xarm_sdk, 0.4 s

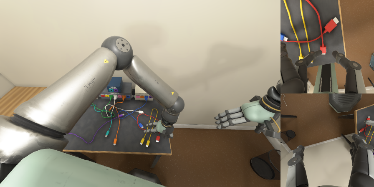R 424 -331 275, 0 0 -100, 0 100 0, 126, tips 0 -75 145, 23 74 147, 0 74 147, -23 74 147. L 395 -46 45, -7 2 -100, -14 -99 -1, 27, tips 0 23 145, 23 -103 129, 0 -22 146, -23 -102 129. Base. Camera 131 17 699, 64 17 -75, 25 -97 0
right.set_servo_cartesian([423.9, -331.4, 275.1, 180.0, -0.1, 180.0])
right.set_gripper_position(850)
right.move_thumb(0.0, -75.3, 145.1)
right.move_index(23.0, 73.7, 146.7)
right.move_middle(0.0, 73.7, 146.7)
right.move_ring(-23.0, 73.7, 146.7)
left.set_servo_cartesian([395.2, -45.9, 45.3, -179.2, 4.4, -7.9])
left.set_gripper_position(182)
left.move_thumb(0.0, 23.1, 144.9)
left.move_index(23.0, -102.5, 128.9)
left.move_middle(0.0, -21.6, 146.2)
left.move_ring(-23.0, -102.2, 129.4)
base.move(0.0, 0.0, 0.0)

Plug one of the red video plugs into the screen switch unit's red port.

right.set_servo_cartesian([424.2, -331.2, 275.2, 180.1, -0.1, 180.0])
right.move_index(23.0, 73.6, 146.8)
right.move_middle(0.0, 73.6, 146.8)
right.move_ring(-23.0, 73.6, 146.8)
left.set_servo_cartesian([385.3, -44.9, 32.3, -179.6, 4.3, -12.4])
left.set_gripper_position(184)
left.move_thumb(0.0, 23.3, 144.8)
left.move_index(23.0, -102.8, 128.6)
left.move_middle(0.0, -22.4, 146.1)
left.move_ring(-23.0, -102.5, 129.2)
base.move(-0.1, -0.1, 0.0)
